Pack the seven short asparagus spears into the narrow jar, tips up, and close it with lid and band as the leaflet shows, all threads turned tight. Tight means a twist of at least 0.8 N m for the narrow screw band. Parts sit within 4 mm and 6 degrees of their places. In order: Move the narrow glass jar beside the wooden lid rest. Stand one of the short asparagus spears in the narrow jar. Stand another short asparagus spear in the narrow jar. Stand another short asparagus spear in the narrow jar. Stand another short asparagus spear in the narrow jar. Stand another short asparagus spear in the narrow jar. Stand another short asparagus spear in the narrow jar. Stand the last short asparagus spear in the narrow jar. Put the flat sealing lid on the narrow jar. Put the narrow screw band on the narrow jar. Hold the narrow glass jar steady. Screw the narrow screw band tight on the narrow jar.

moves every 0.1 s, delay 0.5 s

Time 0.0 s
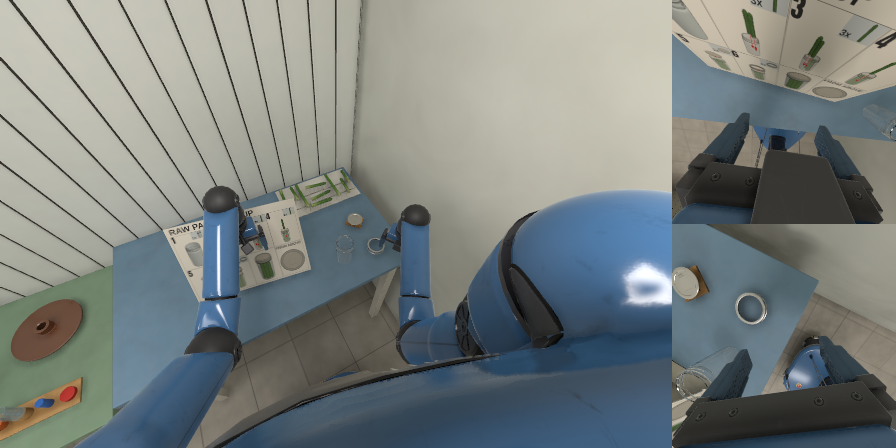C553 R556698367496599514589510455094e550653281 L437671349500600500591500541094e445638273

hold
R492498499501500499500
R479495498503499499500
R466492496508498497500
R455489494513496494500
R447487493518494493500
R445487493521492492500
R447493496520491490500 L500499499
R449501500518491489500
R458507502513492491500
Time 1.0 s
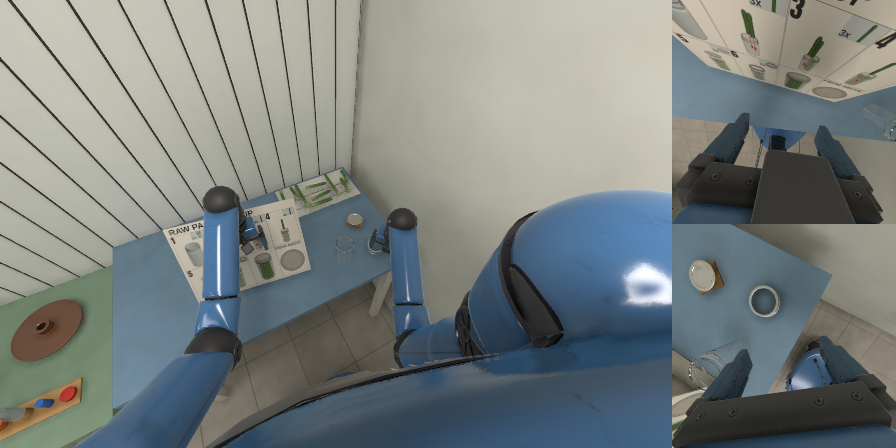C554 R545696366500597523590510458094e548654276 L437671349500600500591500541094e444638273

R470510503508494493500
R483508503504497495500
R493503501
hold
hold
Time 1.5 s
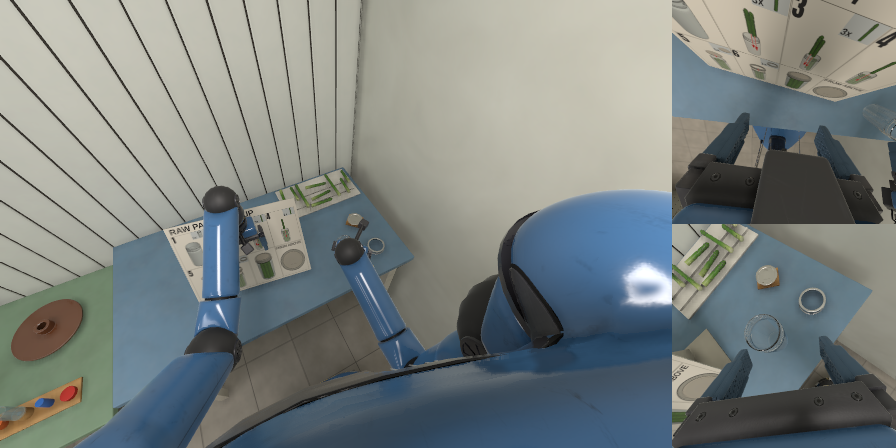C553 R516692364510582556597504476094e549655263 L437671349500600500591500541094e444638274

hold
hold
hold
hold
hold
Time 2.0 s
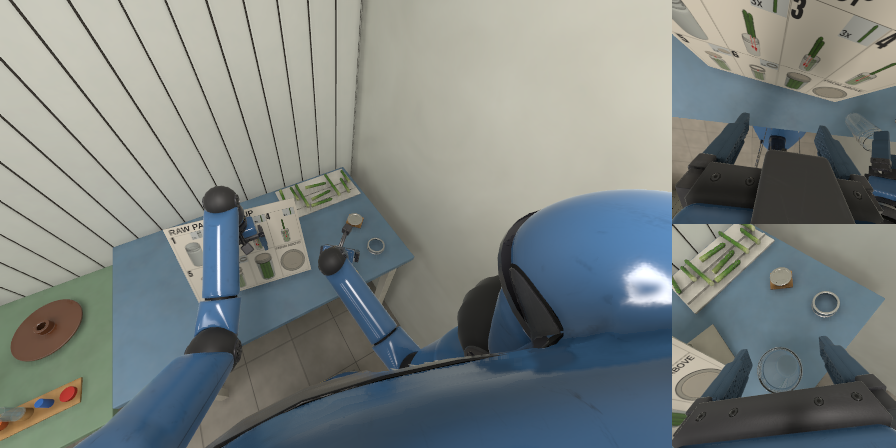C553 R509695365513579560598500479094e548655265 L437671349500600500591500541094e445638273

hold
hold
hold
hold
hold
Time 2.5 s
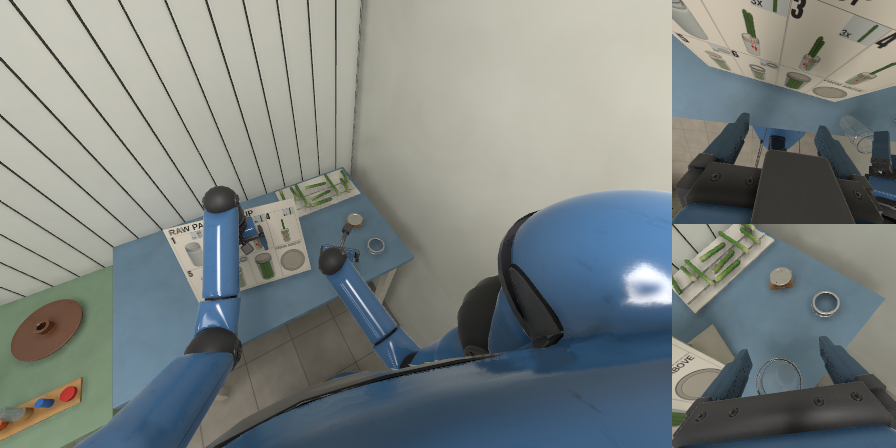C553 R509695365513579560598500479094e548655264 L437671349500600500591500541094e445638273

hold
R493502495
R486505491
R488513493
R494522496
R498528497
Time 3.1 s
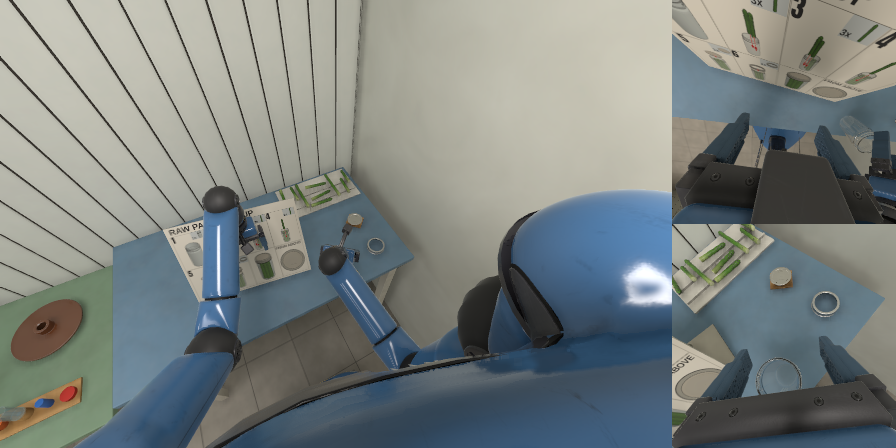C553 R509695365513579560598500479094e548655265 L437671349500600500591500541094e445638273

R499530498
R500525498
R500518498
R500510499
hold
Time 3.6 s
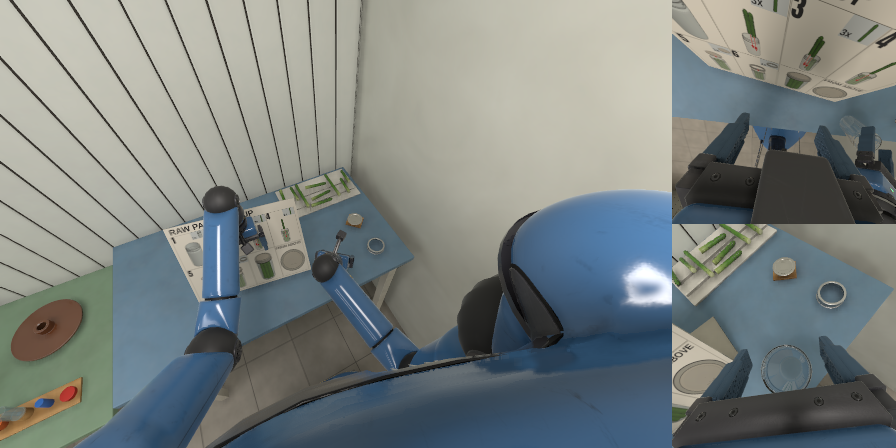C553 R505701362513579560598500479094e548655265 L437671349500600500591500541094e445638273

hold
R500500499500500500462
hold
hold
hold
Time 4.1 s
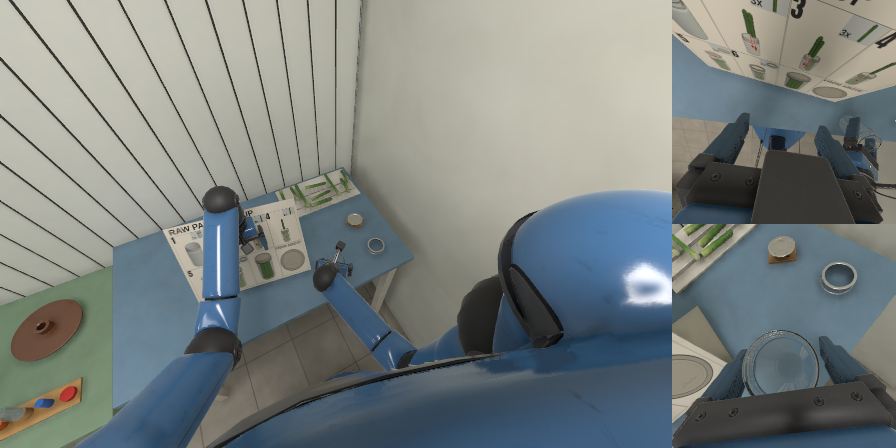C553 R504713361513579560598500479094e548655265 L437671349500600500591500541094e444638273

hold
hold
hold
hold
R500488500
R500477502
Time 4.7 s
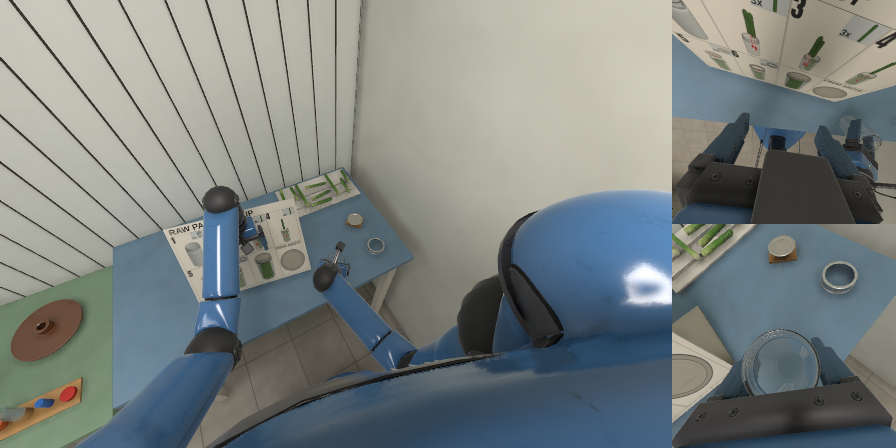C553 R504713361513579560598500479071e548655265 L437671349500600500591500541094e444638273

R500476508500499500500
R499481515
R498490525500498500500
R498497534500497500500
R498501538500497500500
R498501540500497500500
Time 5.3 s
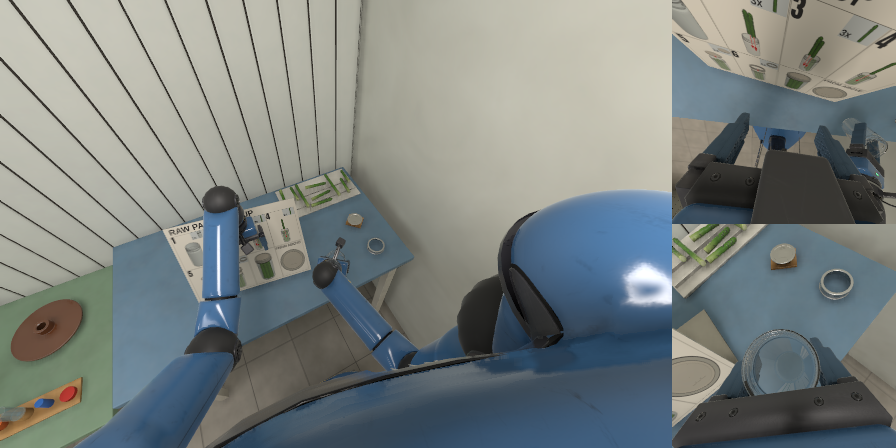C553 R504707362513579560598500480071e548655265 L437671349500600500591500541094e444638273

R498501540500497500500
R498501540501497500500
R497501540501497501500
R497500540500496501500
R498500540500496500500
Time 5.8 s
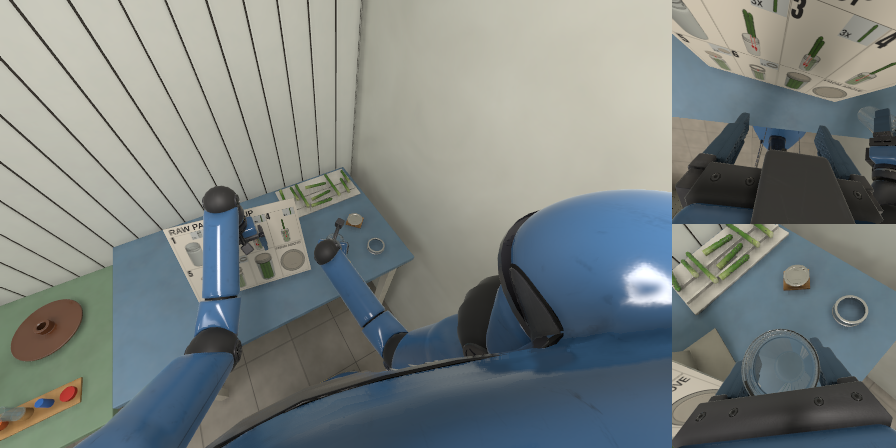C553 R504704379510579560599500484071e542654274 L437671349500600500591500541094e445638273

R498501540500497500500
R497501539500497500500
R497501538500497500500
R498500532500497500500
R499499524
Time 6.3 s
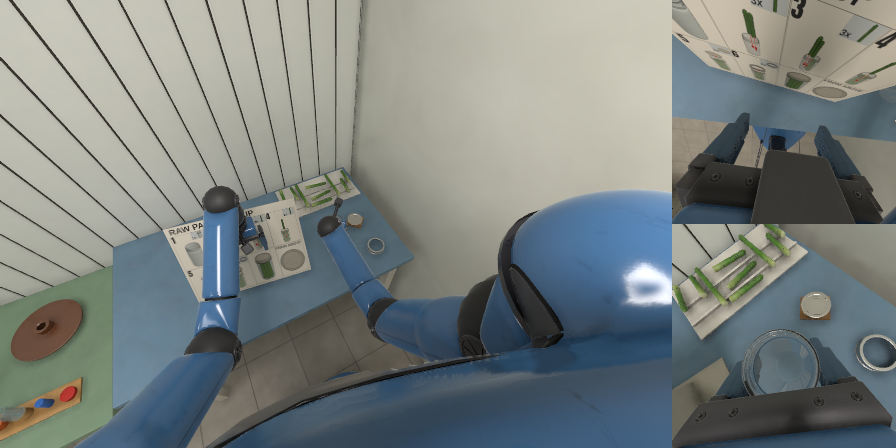C553 R502705402506579561600500491071e534649293 L437671349500600500591500541094e445638273

R499499512
hold
hold
R499498499501499500500
hold
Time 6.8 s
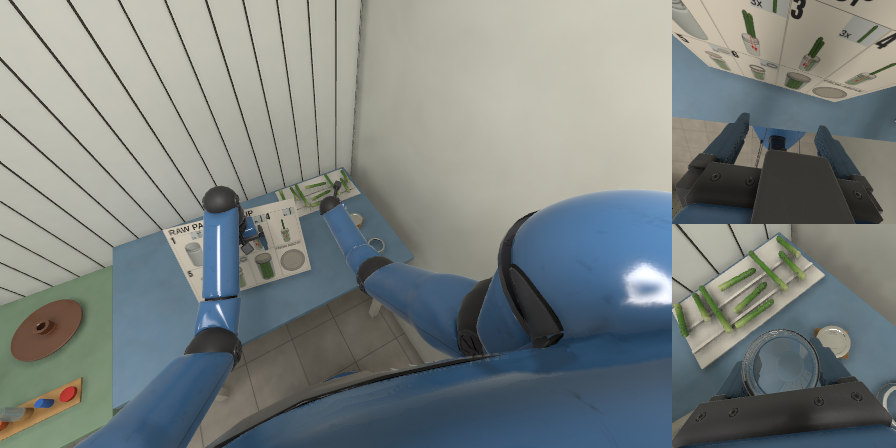C554 R501707422503579561600500496071e528638313 L437671349500600500591500541094e445638273

hold
R500508499
R501516499
R500514500
R500508500500500501523
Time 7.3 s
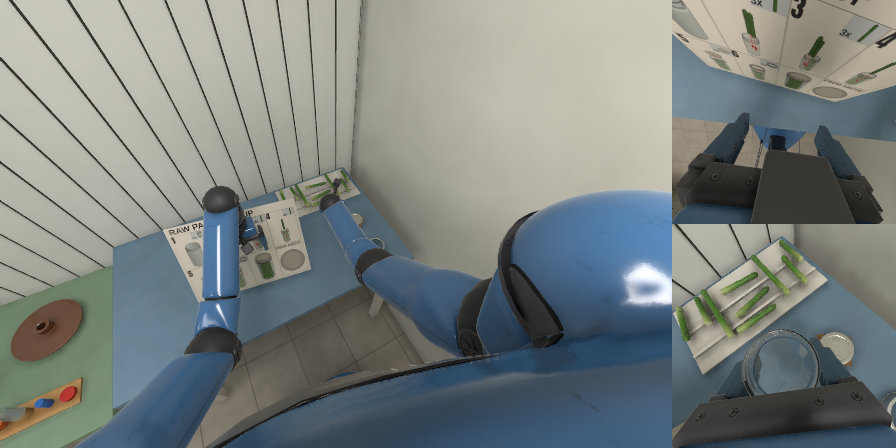C553 R501707424502579562600500497071e527635317 L437671349500600500591500541094e444638273

R500504499
hold
hold
hold
hold
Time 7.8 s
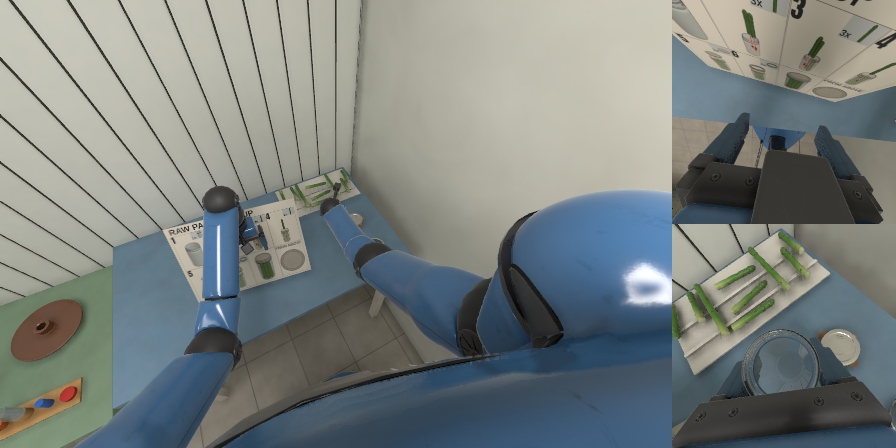C553 R501712424502579562600500497071e526633320 L437671349500600500591500541094e445638273

hold
hold
R500488492 L489499493505496502500
R500476484 L477499485511492503500
R499470478 L467497475514489504500
R499466477499501500500 L460494468515487506500
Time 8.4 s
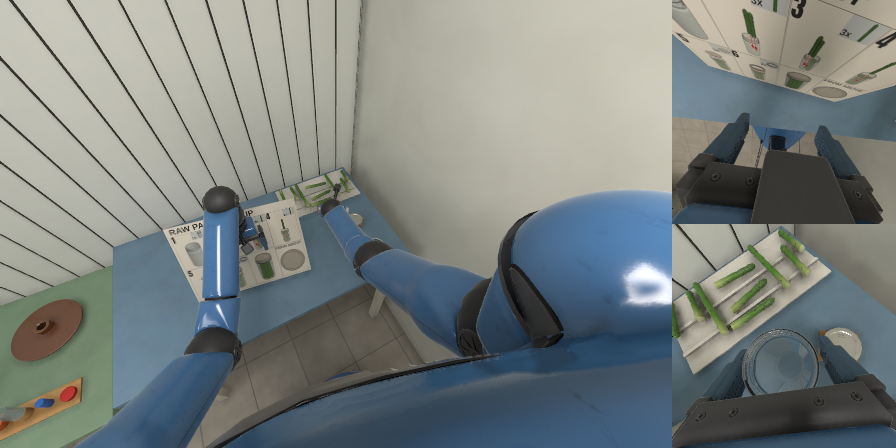C553 R501713424501579562600500497094e526632321 L437671349500600500591500541094e445638273

R504468476497505502500 L457494464513486506500
R510472477494510505460 L456494463510486505500
R520478479489518507460 L456495463508486505500
R529484479486524510460 L456495463506486505500
R537488479485529511500 L455496463505486504500
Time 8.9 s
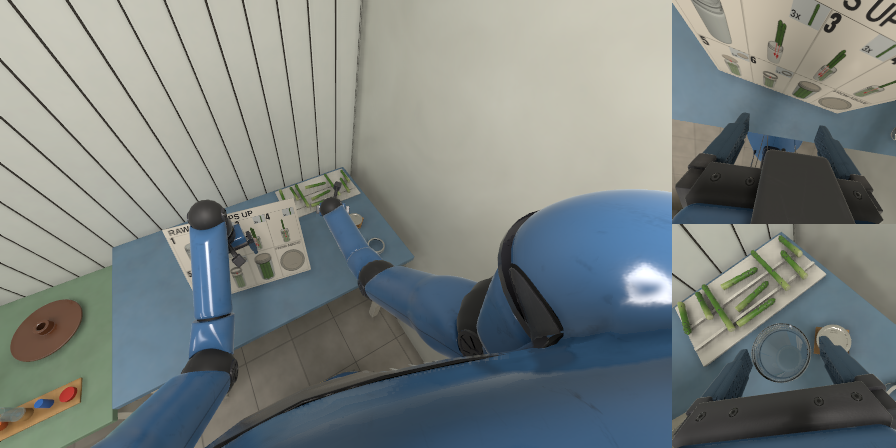C554 R501703417501579561600501497094e530642307 L426670341494598516585497553094e442647257

R543491479485533510500 L455496463505486503500
R544492480485535509460 L454495462505486503500
R543494481485534509460 L454495462505487503500
R540494484484533510468 L457496464505488502500
R536493486484531510500 L462496468505489502500
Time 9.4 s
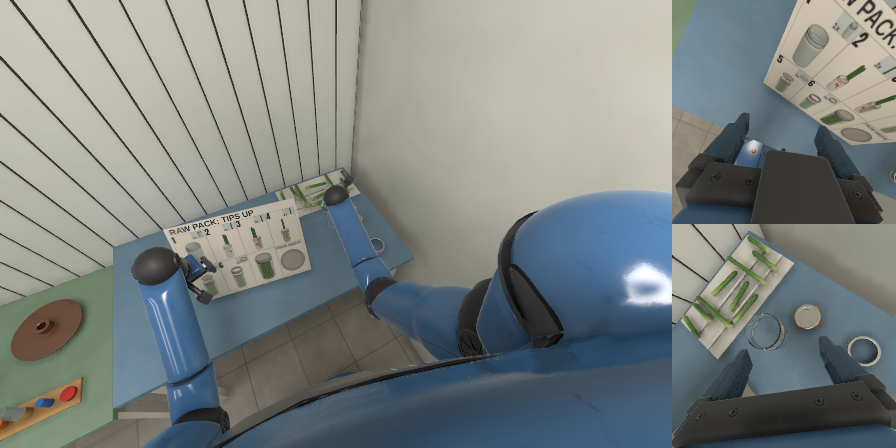C553 R509690406506587548595509471094e534645303 L404667322480593529570493571094e442652241

R528492489487524509500 L470496475504491502500
R518493493490516507500 L479497483503493501500
R509495496494508504500 L489499491
R503498498498503501500 L496500497
L499500500
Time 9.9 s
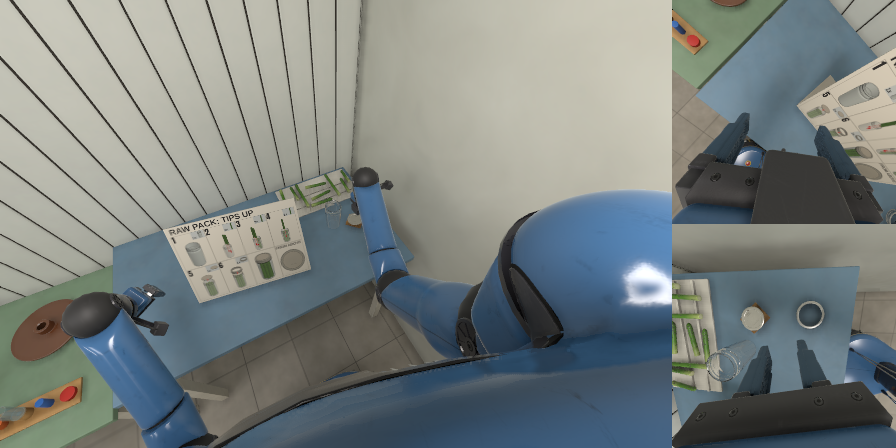C553 R532686396508598516557509418030e540643309 L379664301468589533551487585094e442654230

hold
hold
B502498502
B507495504
B512492507
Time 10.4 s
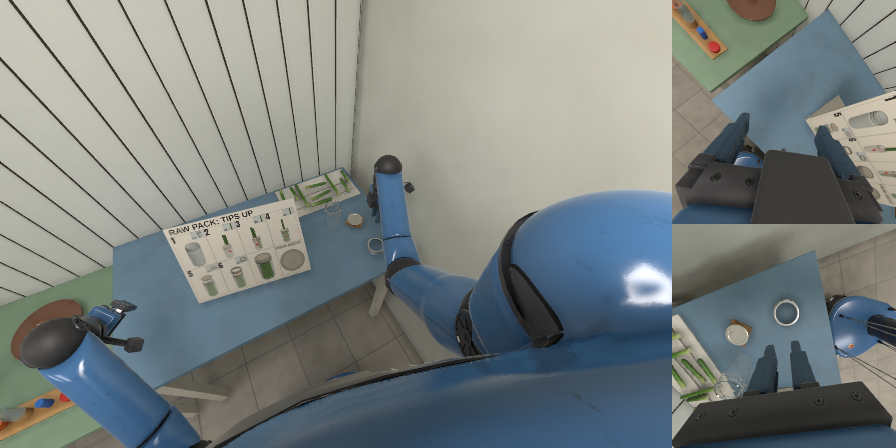C553 R541683392500600500532500405022e545640314 L369663293463587533542484589094e441654228

B516489510
B519486514
B523484516
B527482518
B530480520
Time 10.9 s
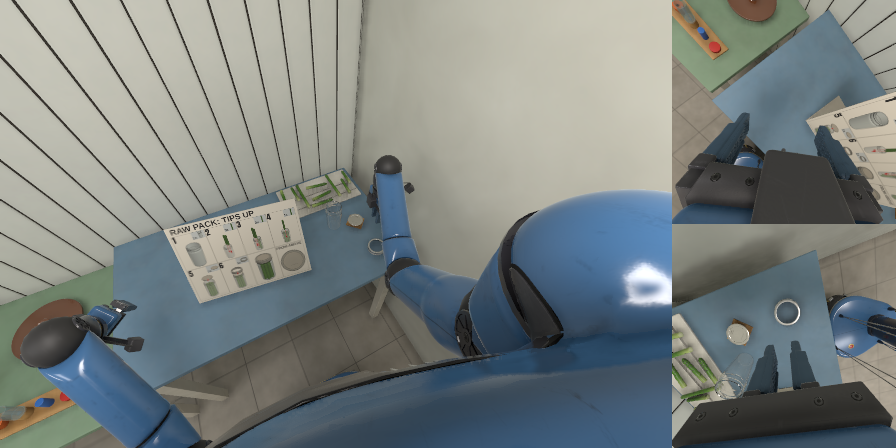C553 R541683392500600500532500405022e545640315 L369663293463587533542484589094e441654229

B532478521
B534477522
B535476524
B535476524
B535476523
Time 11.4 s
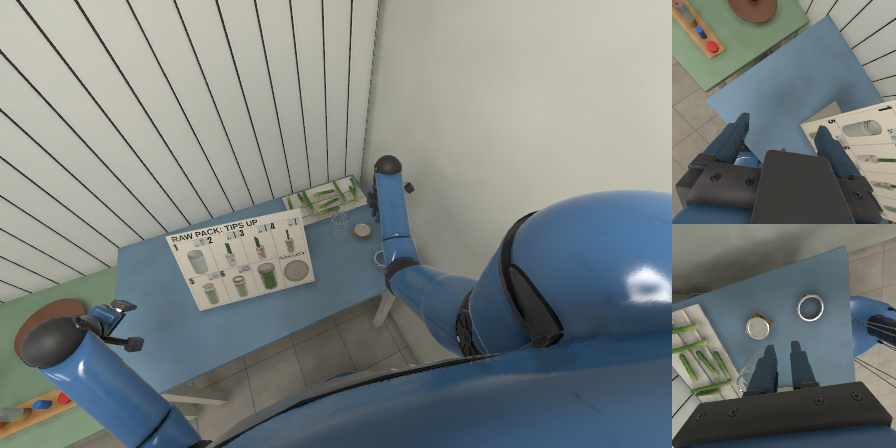C553 R541683392500600500532500405022e545640314 L369663293463587533542484589094e441654228

B535476523
B533477523
B531479521
B529481519
B526482517
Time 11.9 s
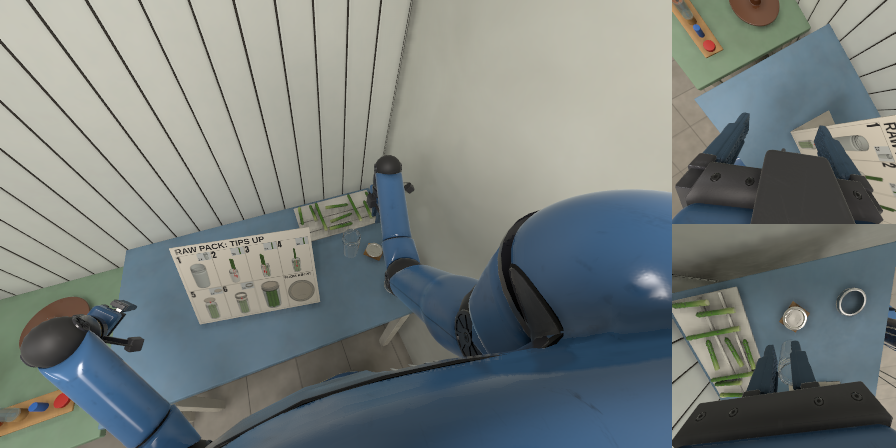C554 R541684392500600500532500405022e545640313 L369663293463587533542484589094e441654228

B522485515
B518487512
B514490509
R500498498 B510493507
hold
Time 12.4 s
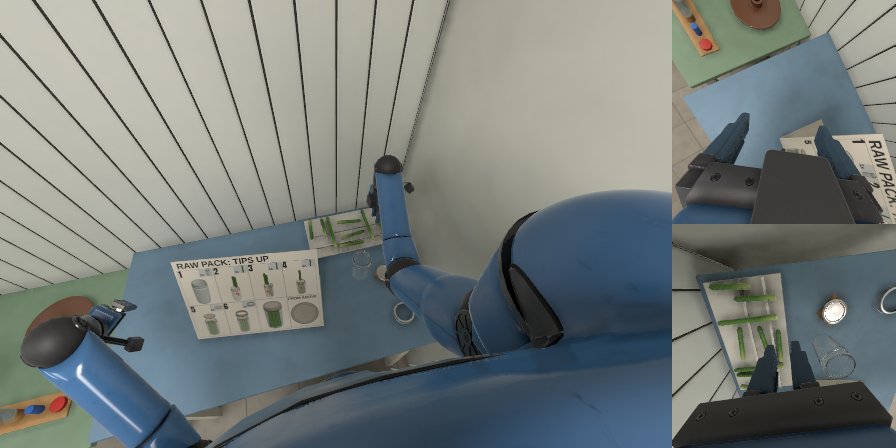C554 R541684392500600500532500405022e545640313 L369663293463587533542484589094e441654227

hold
hold
hold
hold
hold
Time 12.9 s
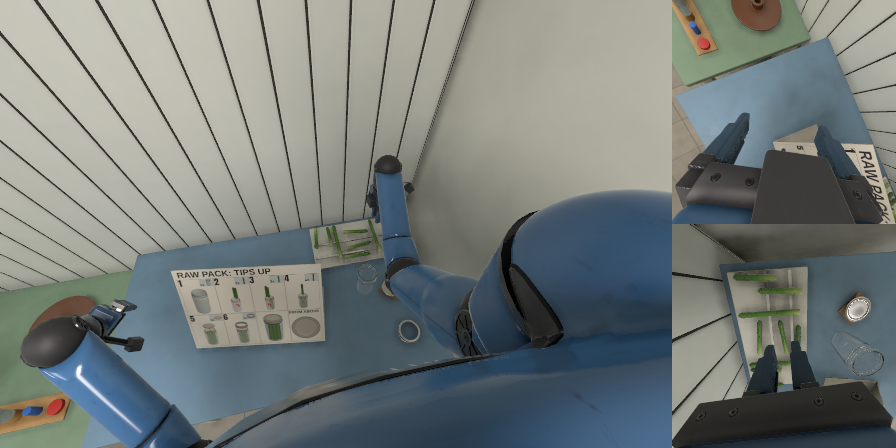C554 R541684391500600499532500405022e545640313 L369663293463587533542484589094e441654227

hold
R500502500 L500502500
R500507499e500508500 L500507499e500508500
R500514499e500517500 L500515499e499517501
R500521499e500521500 L500521500e500521500
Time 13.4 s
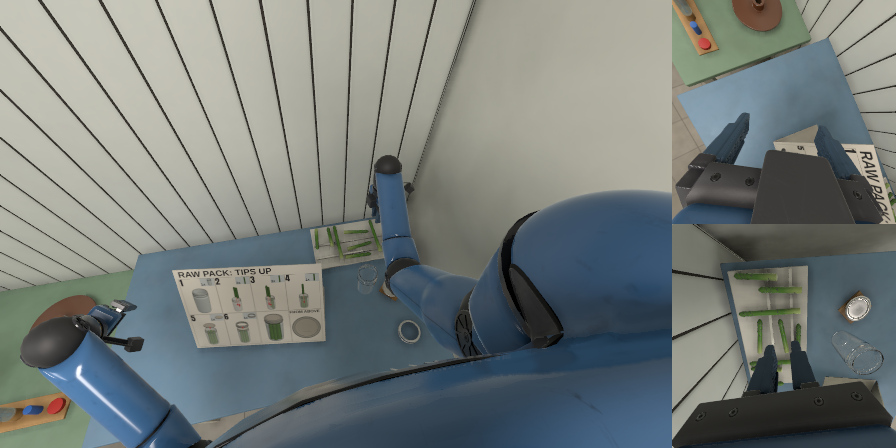C553 R541683392500600500532500405022e545640314 L369663293463587533542484589094e441654229

R500525501e500520499 L500525500e502520498
R500524501e500520500 L500523500e502520498
R500520500e500520500 L500520500e500520500
R500520499e500520500 L500520500e500520500
R500519499e500520500 L500519500e500520500
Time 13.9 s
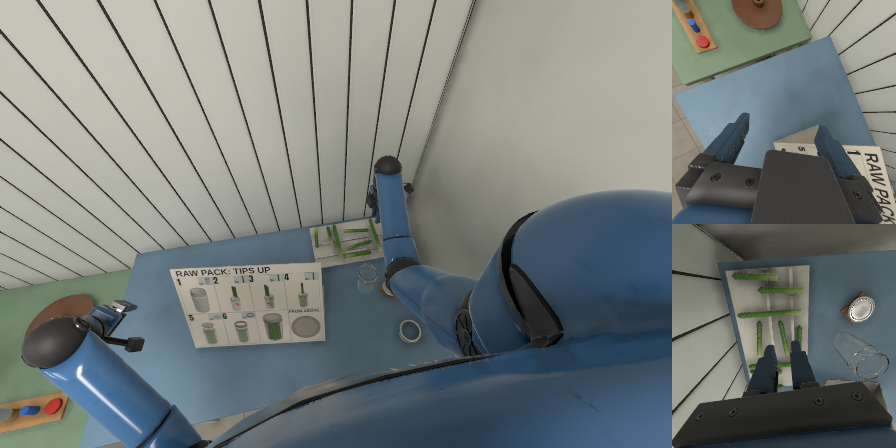C553 R541684392500600500532500405022e545640314 L369664293463587533542484589094e441654228

R500518500e500520500 L500518500e499520501
R500514500e500520501 L500515500e498520502
R500508500e500514501 L500508500e498514502
hold
hold
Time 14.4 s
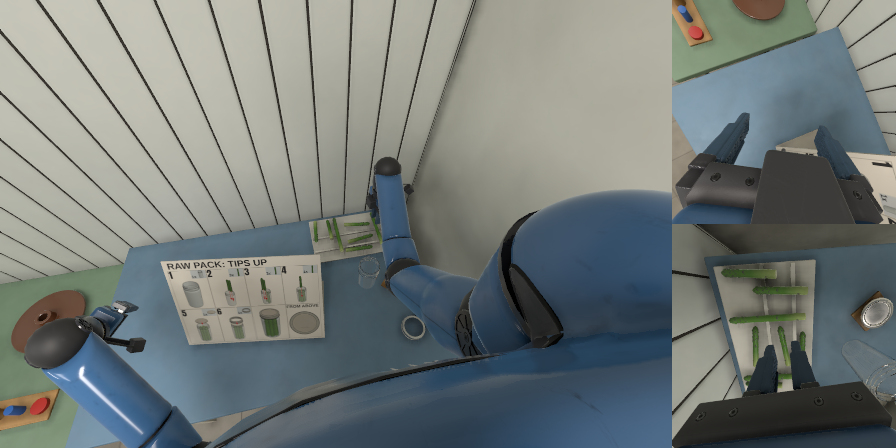C553 R541685392500600500532500405022e545641313 L369665293463587533542484589094e442654227

hold
hold
R500502500500500500497
R499512501
R498522503
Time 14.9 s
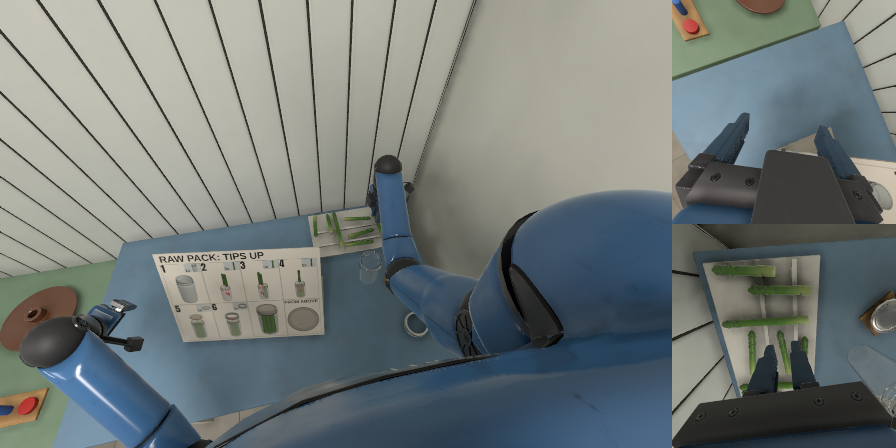C553 R541683392500600500532500405022e545640314 L369663293463587533542484589094e441654228

R498528503500499500500
R498529503
R498526502
R498522502
R499516501
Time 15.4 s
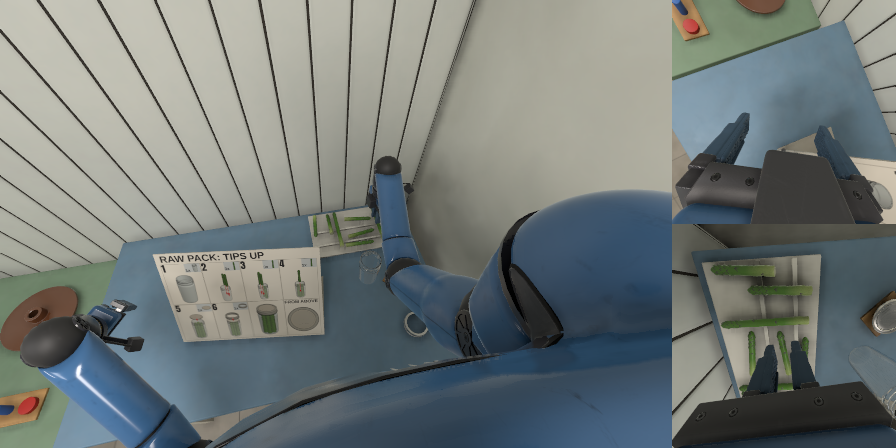C553 R541686392500600500532500405022e545640314 L369663293463587533542484589094e441654228

R500511500
R500509500
R500508500
hold
hold
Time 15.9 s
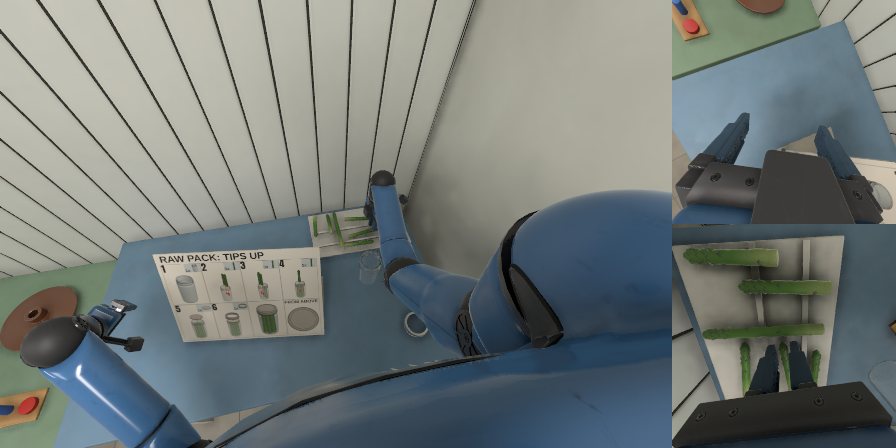C553 R539701394500600499533499406019e545640314 L369663293463587533542484589094e441654228

R500500500501500500491
hold
hold
hold
hold
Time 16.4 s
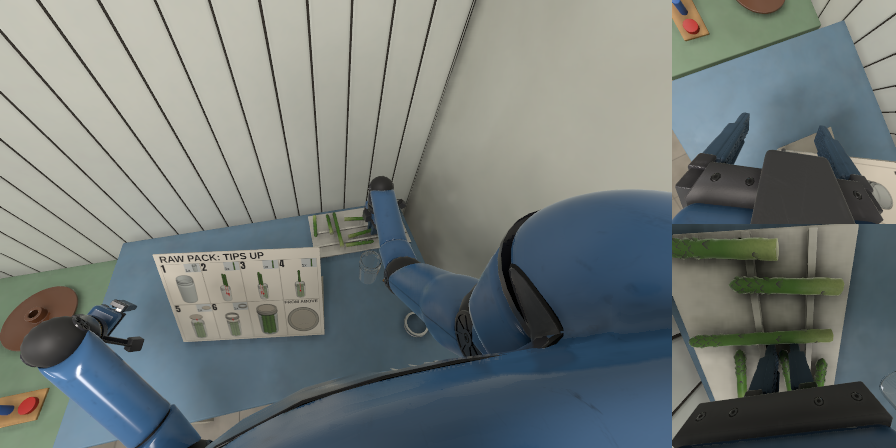C553 R539705394500600499533500406019e545640314 L369663293463587533542484589094e441654228

hold
hold
hold
R500486500
R500473499500499500500
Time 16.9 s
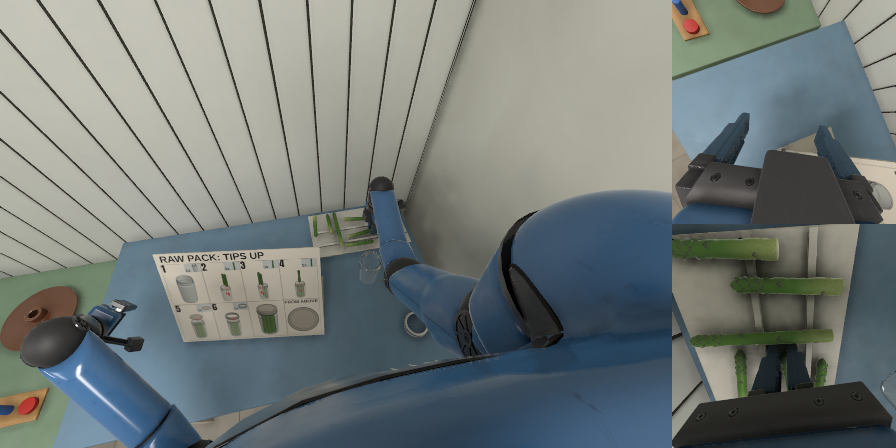C553 R539705394500600500533500406014e545640314 L369663293463587533542484589094e441654228

R498469497500498499500
R496469493502497497500
R493472486506495493500
R489474478510492490500
R487470469513490487500
R487463464515489485500
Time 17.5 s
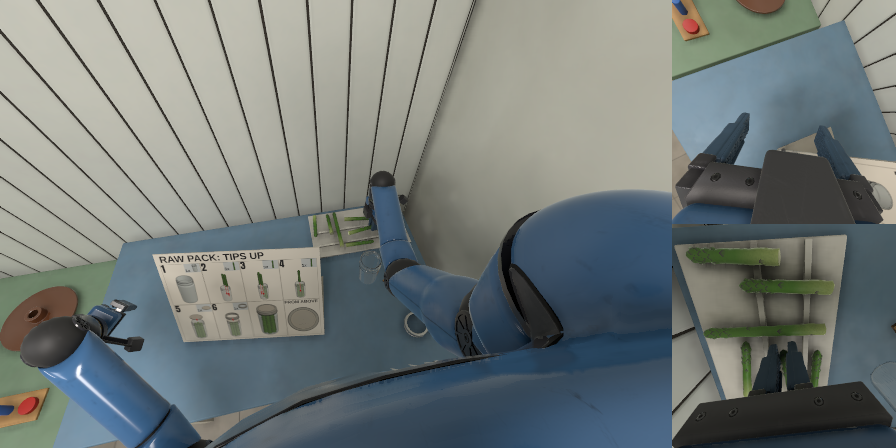C553 R539698393500600501534501406013e545641313 L369663293463587533542484589094e441654228

R488459463517489485500
R489458462517490486500
R491458462517491487500
R493457463517491487500
R492457463517489486500
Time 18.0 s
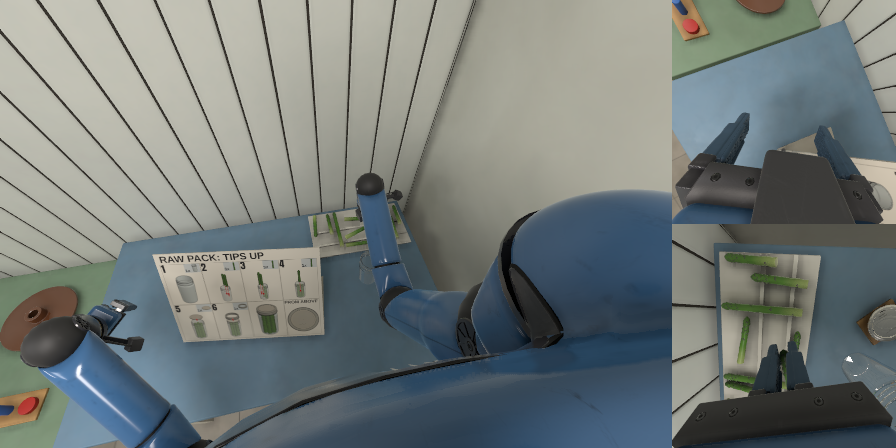C554 R534681382516597520547510413013e541648299 L369663293463587533542484589094e441654228

R489458463517488484500
R485466465515487484500
R480476469513486483500
R474490474510485482500
R470503479508484482500
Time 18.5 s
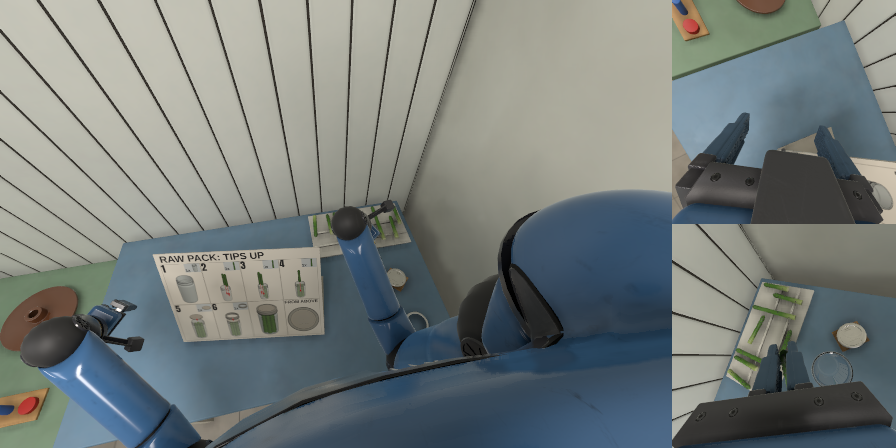C553 R528657361532578554567522429013e543654274 L369663293463587533542484589094e441654228

R473510484505487485500
R479511489502491489500
R488507494501495494500
hold
R500500500500499500500
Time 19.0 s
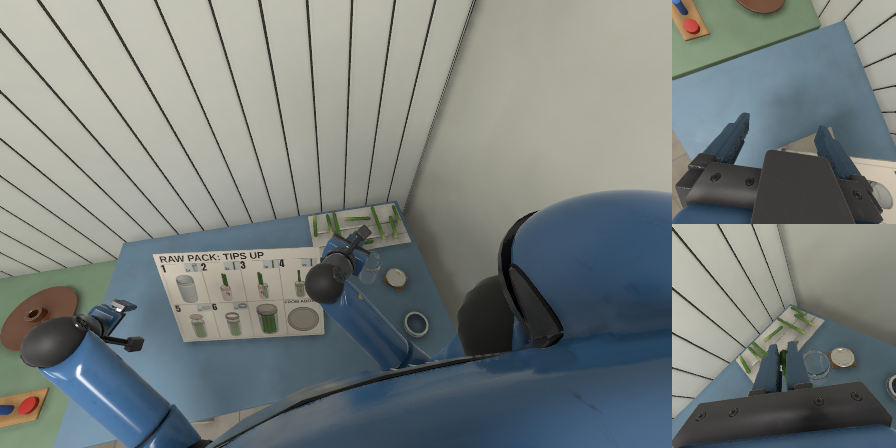C553 R517644343534550580589511455013e555654260 L369663293463587533542484589094e441654228

hold
R502500501501500500500
R513499505506500498500
R525497509511500495500
R534496512515500494500
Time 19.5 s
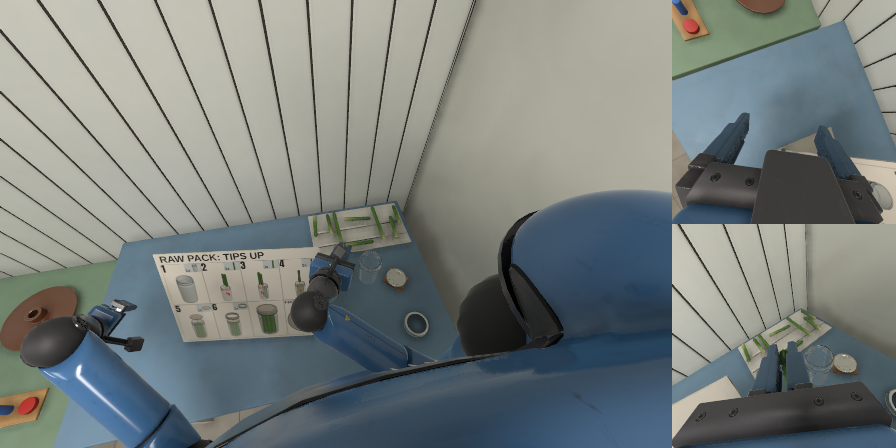C553 R510647339531542585594500466013e559654260 L369663293463587533542484589094e441654228

R539495514518500494500
R539495513518500494500
R533497511516500494500
R523505507512500496500
R513513504507500498500
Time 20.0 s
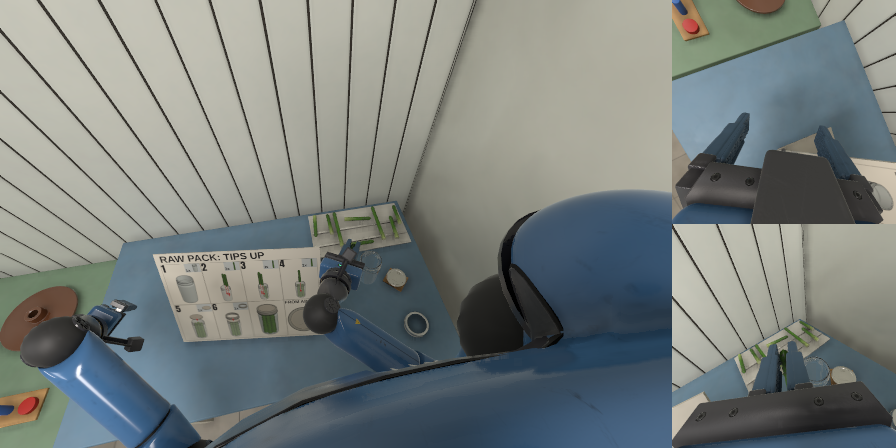C553 R518646342532531590594500466013e566653257 L369663293463587533542484589094e442654228

R506521502503500499500
R502527500
R500529500
R500529500
R500529500
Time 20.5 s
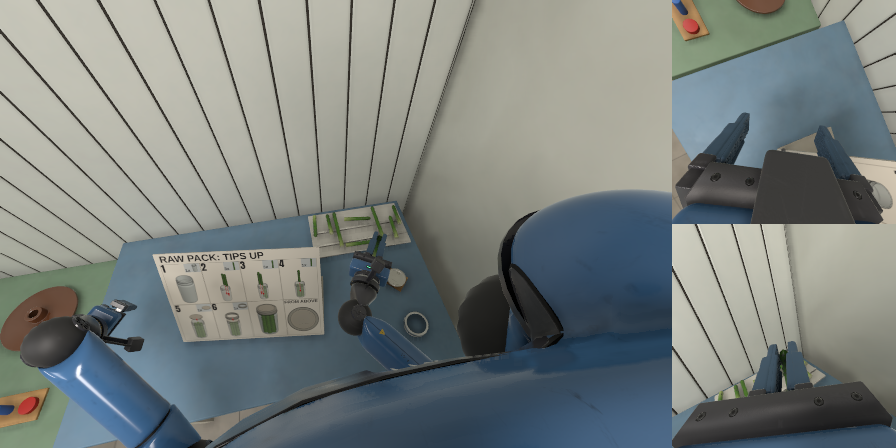C553 R535647348534502594594500466013e576647242 L369663293463587533542484589094e441654228

R500527500
R500523500
R500517500500500500510
R500509500
hold
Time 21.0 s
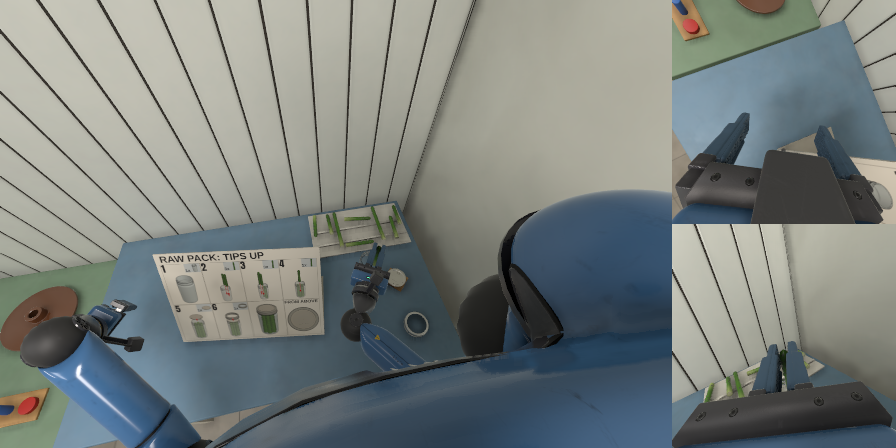C553 R536664348533500594594500467013e575647241 L369663293463587533542484589094e441654228

hold
hold
hold
hold
hold
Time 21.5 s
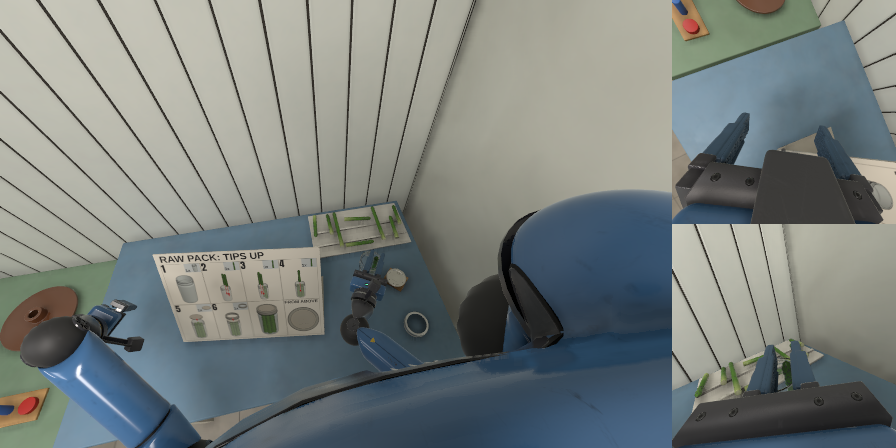C553 R536671348533500594594500467023e573648243 L369663293463587533542484589094e441654228

R496493489
R493486480499500500497
R494485483498503503500
R498488491496506507500
R502491503493510512500
R506493514489514518500
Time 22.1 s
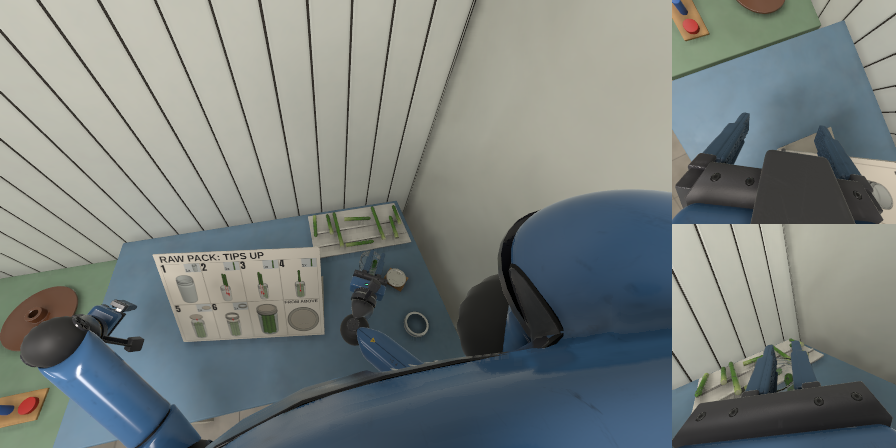C553 R536671348533500594594500467023e573648243 L369663293463587533542484589094e441654228

R508495523486517523500
R509497529485518526500
R509503533484518527500
R509510536482518527500
R508521538480517526500
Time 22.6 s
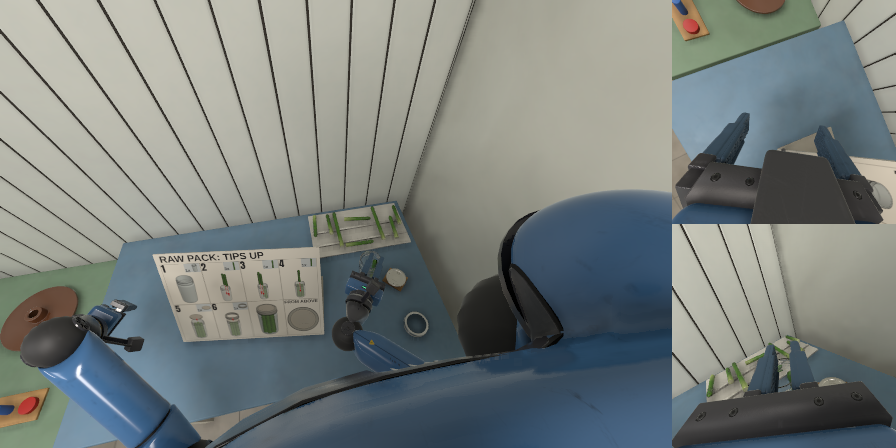C553 R534665343541510591591508458020e576648247 L368663293463587533542484589094e441654228

R506531538478515526500
R504538535476513526500
R501541530476511526500
R498538522478511526500
R496532516481511525500
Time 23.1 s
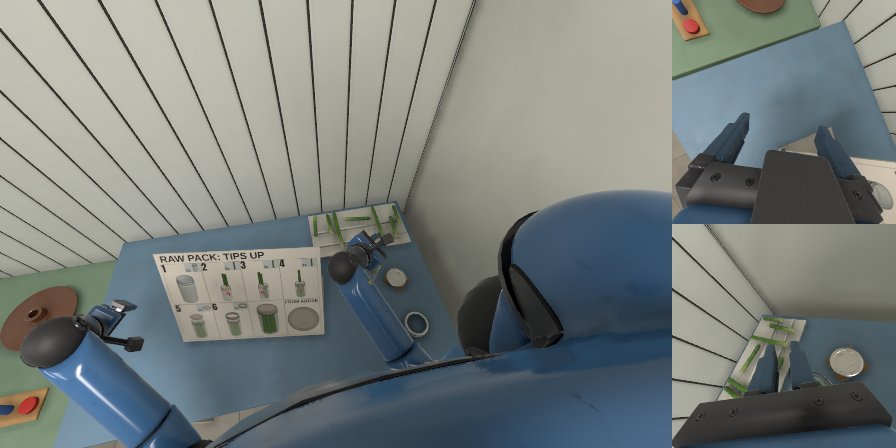C553 R539666359551558563561528426020e552654259 L369663293463587533542484589094e441654228

R495523510485509520500
R495514505490506514500
R497506502495503508500
R499500500499501503500
hold
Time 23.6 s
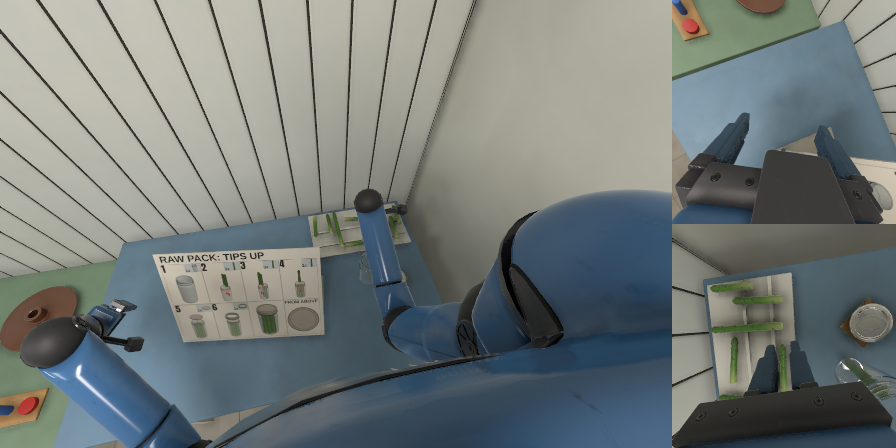C554 R541687377522596517528511405020e543651291 L369663293463587533542484589094e441654228

hold
hold
hold
R499511501
R498520501500501500500
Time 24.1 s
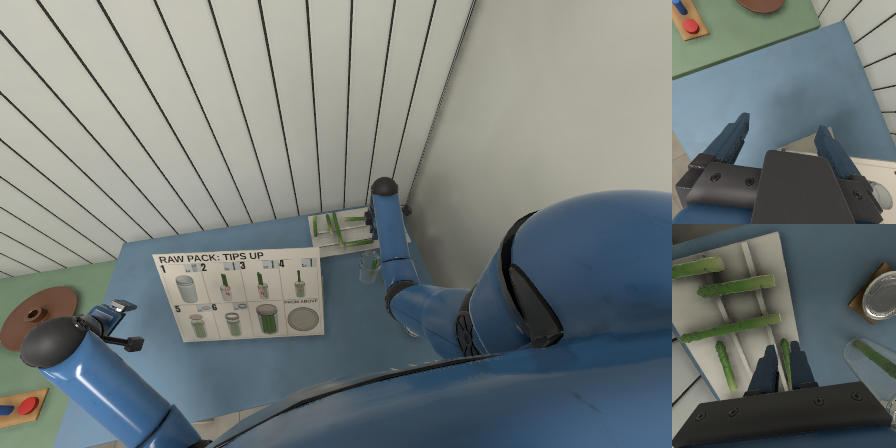C553 R539694380500600500517500401020e545647302 L369663293463587533542484589094e441654228

R498520500
R499516500
R500510499
R500505498
R501501497
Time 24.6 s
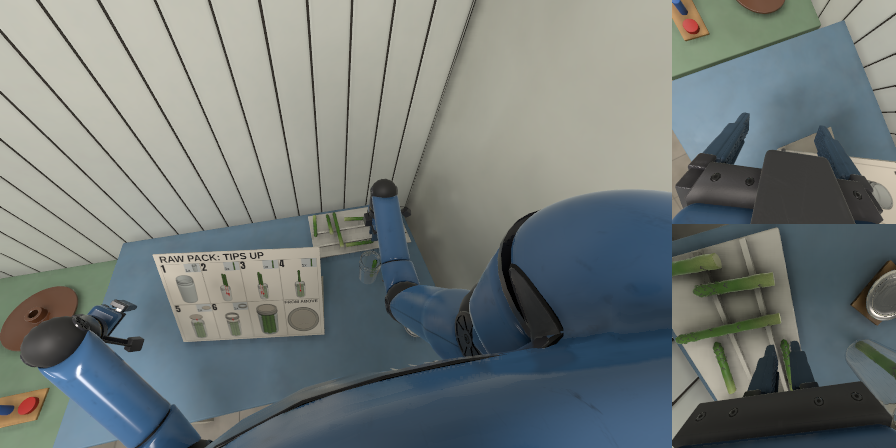C553 R538697380500600500517500401020e545647302 L369663293463587533542484589094e441654228

R501500496
R501500496
R501500497
R500502498
R500504499
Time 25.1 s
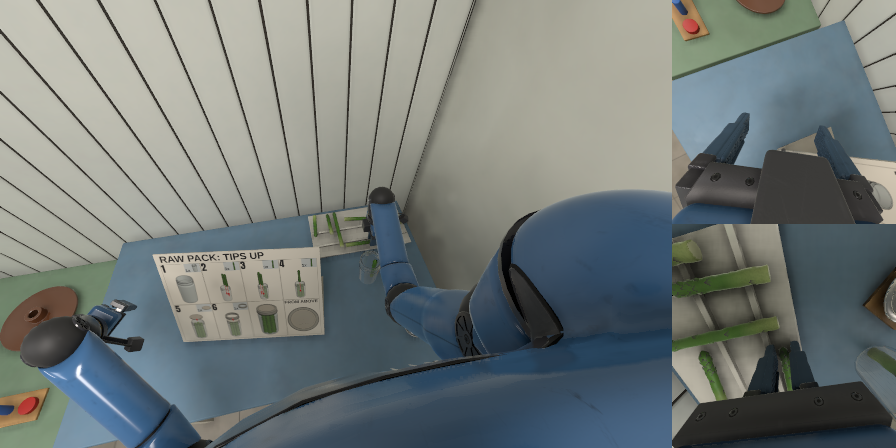C553 R538704380500600500516500401020e545647301 L369663293463587533542484589094e441654228

R500504499
R500503500
R500502500
hold
hold
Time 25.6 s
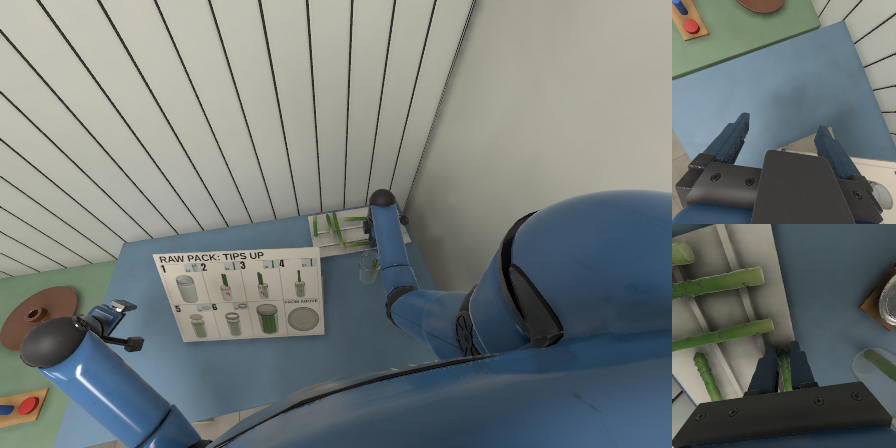C553 R538704378500600500516500401020e545648299 L369663293463587533542484589094e441654228

R500499500500500500490
hold
hold
hold
hold
R500500500500500500496
